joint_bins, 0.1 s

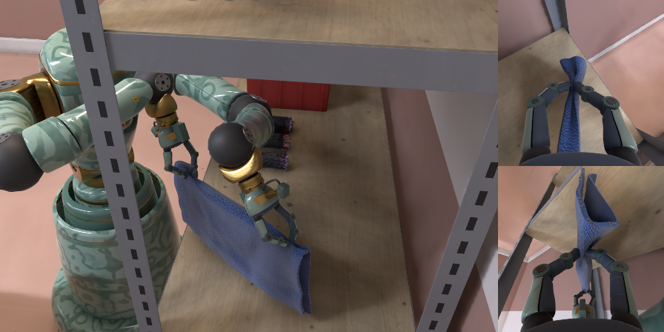R joints 116 17 -78 115 82 -99 -3, 404 33 803, 38 6 -92, -16 99 0, 1, tips 0 -5 93, 0 7 93. L joints 98 13 -59 70 36 -89 142, 643 63 803, 66 10 -74, 15 -99 0, 1, tips 0 -3 94, 0 -14 94. Torso joints 105. Camera 1021 -281 1341, -64 47 -61, 59 80 -1

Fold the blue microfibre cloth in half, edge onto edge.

128 128 128 128 128 128 128 0 128 128 128 128 128 128 128 128 128 128 128 128 128 0 128 128 128 128 128 128 128
